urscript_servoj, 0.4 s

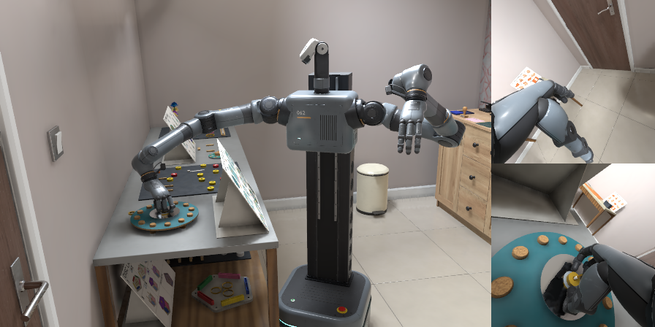R joints 39 77 -45 62 125 -71 -82, 545 -516 34, 0 -1 -100, 45 89 -1, 18, tips 17 23 107, 26 70 109, 6 43 75, -13 40 67. L joints 13 75 24 127 77 -99 34, 477 375 349, 0 0 -100, -100 0 0, 96, tips 17 13 122, 29 -106 123, 6 -107 125, -18 -107 121. Torso joints 618. Base. Camera 1896 460 736, -87 -39 -30, -39 92 -5
servoj([0.6770, 1.3497, -0.7902, 1.0801, 2.1785, -1.2387, -1.4345]) # right
rq_move(208) # right
set_thumb([0.017, 0.023, 0.107]) # right
set_index([0.026, 0.070, 0.109]) # right
set_middle([0.006, 0.043, 0.075]) # right
set_ring([-0.013, 0.040, 0.067]) # right
servoj([0.2326, 1.3091, 0.4236, 2.2222, 1.3428, -1.7231, 0.5847]) # left
rq_move(0) # left
set_thumb([0.017, 0.013, 0.122]) # left
set_index([0.029, -0.106, 0.123]) # left
set_middle([0.006, -0.107, 0.125]) # left
set_ring([-0.018, -0.107, 0.121]) # left
set_torso([0.618])
set_base([0.000, 0.000, 0.0000])

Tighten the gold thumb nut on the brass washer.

servoj([0.7303, 1.3649, -0.8823, 1.0658, 2.2353, -1.2227, -1.4582]) # right
rq_move(207) # right
set_thumb([0.016, 0.023, 0.107]) # right
set_middle([0.006, 0.044, 0.074]) # right
set_ring([-0.013, 0.040, 0.066]) # right
servoj([0.2299, 1.3070, 0.4241, 2.2237, 1.3408, -1.7218, 0.5843]) # left
set_torso([0.619])
set_base([0.000, 0.000, -0.0001])
